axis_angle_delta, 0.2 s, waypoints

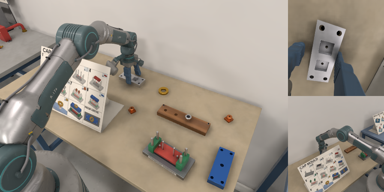R 652 336 18, -11 -2 -99, -97 -24 11, 75. Base. Camera 154 -426 758, 45 57 -69, 75 -66 -6

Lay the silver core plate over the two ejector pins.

position: 0.0 0.0 0.0; rotation: 0.20 -0.32 -0.93 0.7; gripper: 2.2
base: 0.1 0.0 0.0
